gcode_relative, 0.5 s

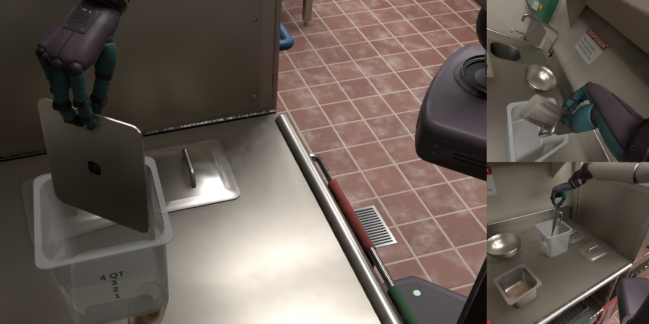R 490 514 328, -1 18 -98, -2 98 18, 2, tips 15 37 124, 24 53 126, 6 54 125, -10 43 56, -22 42 51. Camera 36 931 784, 36 -65 -68, -87 -48 0

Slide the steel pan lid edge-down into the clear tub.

G91 G1 X7.6 Y-4.1 Z-82.4 A-3.7 B-0.3 C4.4 S0.0
M100 (thumb) 0.1 -2.7 0.2
M100 (index) 1.3 2.1 0.9
M100 (middle) 0.5 1.0 0.9
M100 (ring) 0.3 -0.4 1.8
M100 (little) 0.5 -1.0 2.3
